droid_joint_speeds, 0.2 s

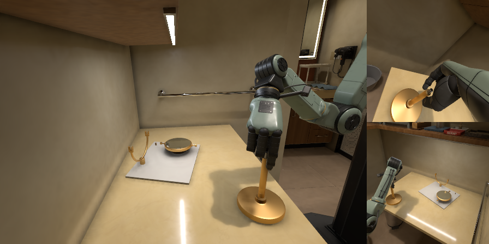R joints -1 17 111 30 -100 -40, 594 118 160, 2 2 -100, 60 80 3, 9, tips 12 36 149, 29 73 151, 8 53 84, -13 49 75. Torso joints 668. Base. Camera 886 499 426, -17 -93 -33, -98 19 -4

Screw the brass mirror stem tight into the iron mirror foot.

[0.00, 0.00, 0.00, 0.00, 0.00, 0.00, 1.00, -0.007, 0.021, -0.004, 0.009, -0.025, -0.004, 0.000, 0.000, 0.000, 0.000, 0.000, 0.000, 0.000, 0.000, 0.000, 0.00]
